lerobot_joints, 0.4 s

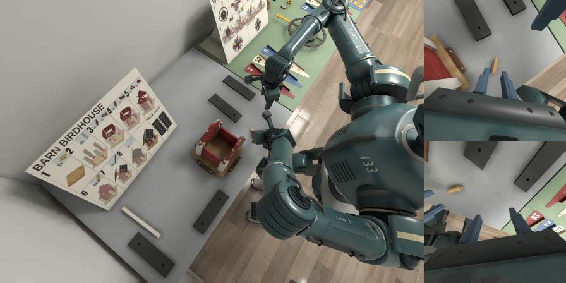R joints 107 61 -113 126 -81 87 42, 326 -251 111, -16 -7 -98, 35 -94 1, 60. L joints 110 2 -123 118 -119 34 64, 325 -109 69, 17 -47 -87, -94 -35 0, 26. Torso joints 404. Base. Camera 512 286 819, -1 -38 -92, -97 -22 10
{"right_j1.pos": 107.3, "right_j2.pos": 61.3, "right_j3.pos": -112.5, "right_j4.pos": 126.5, "right_j5.pos": -81.0, "right_j6.pos": 87.0, "right_j7.pos": 42.2, "right_grip.pos": 55, "left_j1.pos": 110.4, "left_j2.pos": 2.3, "left_j3.pos": -122.5, "left_j4.pos": 118.0, "left_j5.pos": -118.7, "left_j6.pos": 33.6, "left_j7.pos": 64.0, "left_grip.pos": 23, "t1.pos": 404.1, "forward.pos": 0.0, "left.pos": 0.0, "turn_left.pos": 0.0}

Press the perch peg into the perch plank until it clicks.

{"right_j1.pos": 107.3, "right_j2.pos": 61.2, "right_j3.pos": -112.6, "right_j4.pos": 126.5, "right_j5.pos": -81.1, "right_j6.pos": 86.9, "right_j7.pos": 42.2, "right_grip.pos": 55, "left_j1.pos": 104.6, "left_j2.pos": -0.2, "left_j3.pos": -124.9, "left_j4.pos": 113.8, "left_j5.pos": -124.7, "left_j6.pos": 33.5, "left_j7.pos": 66.2, "left_grip.pos": 23, "t1.pos": 404.6, "forward.pos": 0.0, "left.pos": 0.0, "turn_left.pos": 0.0}
